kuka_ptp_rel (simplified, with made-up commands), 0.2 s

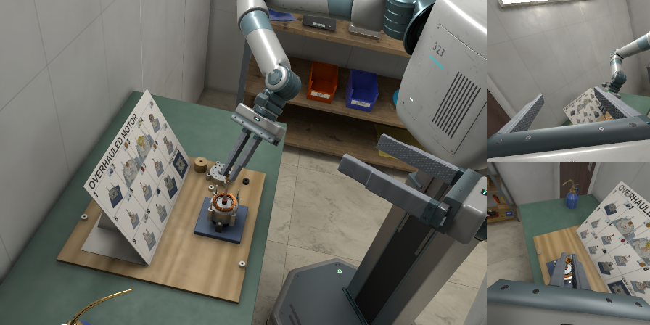R joints 74 55 -108 139 -161 61 74, 511 -161 1021, 57 33 -76, 51 -86 0, 14. L joints 30 27 24 143 -85 85 -15, 460 189 1391, 48 -87 -7, -85 -45 -27, 128. Torso joints 876. Base. Camera 840 540 1783, -34 -65 -68, -93 35 13

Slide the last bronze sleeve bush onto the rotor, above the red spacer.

R: PTP_REL {A1 -0.58, A2 -0.01, A3 -0.01, A4 -0.34, A5 -0.58, A6 -0.24, A7 0.00}
R: GRIP(0.2)
